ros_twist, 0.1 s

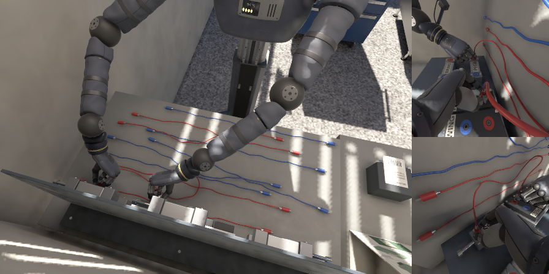R 642 -411 81, 74 -36 -56, -3 83 -56, 0, tips 19 37 124, 16 59 125, 7 45 63, -10 43 56, -22 42 51. L 644 -207 71, 77 -15 -61, 7 99 -16, 0, tips 17 -37 124, 17 -59 125, 7 -45 62, -10 -43 56, -22 -42 51. Base. Camera 780 11 848, -46 -13 -88, -24 97 -1

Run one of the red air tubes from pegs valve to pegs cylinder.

right_twist: {linear: {x: -0.069, y: 0.008, z: -0.002}, angular: {x: 0.00, y: 0.06, z: 0.00}}
right_gripper: {position: 0.000}
right_thumb: {thumb_x: -0.007, thumb_y: -0.144, thumb_z: 0.070}
right_index: {index_x: -0.025, index_y: 0.146, index_z: 0.074}
right_middle: {middle_x: 0.000, middle_y: 0.000, middle_z: 0.000}
right_ring: {ring_x: 0.000, ring_y: 0.000, ring_z: 0.000}
right_little: {little_x: 0.000, little_y: 0.000, little_z: 0.000}
left_twist: {linear: {x: -0.053, y: -0.022, z: 0.013}, angular: {x: -0.03, y: 0.00, z: -0.04}}
left_gripper: {position: 0.000}
left_thumb: {thumb_x: -0.001, thumb_y: 0.133, thumb_z: 0.060}
left_index: {index_x: -0.019, index_y: -0.134, index_z: 0.070}
left_middle: {middle_x: 0.000, middle_y: 0.000, middle_z: 0.000}
left_ring: {ring_x: 0.000, ring_y: 0.000, ring_z: 0.000}
left_little: {little_x: 0.000, little_y: 0.000, little_z: 0.000}
cmd_vel: {linear: {x: 0.002, y: 0.000}, angular: {z: 0.01}}
